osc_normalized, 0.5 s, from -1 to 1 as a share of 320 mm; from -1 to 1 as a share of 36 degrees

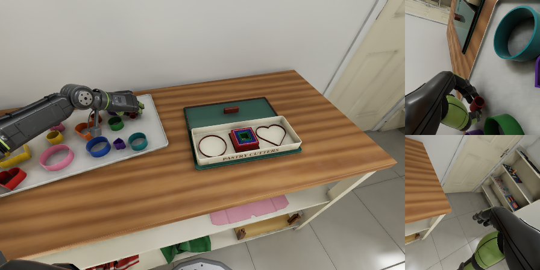R 329 -483 271, 1 0 -100, 87 -49 1, 96, tips 15 -12 123, 21 106 124, 4 106 125, -13 107 122, -28 104 102. L 590 377 30, 50 26 -83, -46 89 0, 18, tips 15 -31 124, 24 -64 125, 7 -63 125, -10 -40 61, -21 -40 55. Base. Head 10 48. Camera 98 13 516, 66 12 -75, 17 -98 0

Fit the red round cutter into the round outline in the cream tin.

[0.000, 0.000, 0.000, 0.000, 0.000, 0.000, -1.00, 0.000, 0.000, 0.000, 0.000, 0.000, 0.000, 0.000, 0.000, 0.000, 0.000, 0.000, 0.000, 0.000, 0.000, 0.000, -0.003, -0.004, 0.145, -0.031, 0.064, 0.079, 0.93, 0.000, 0.000, 0.000, 0.000, 0.000, 0.000, -0.001, 0.003, -0.001, 0.000, -0.001, -0.009, -0.003, -0.002, -0.009, 0.000, 0.000, 0.000, 0.000, 0.000]
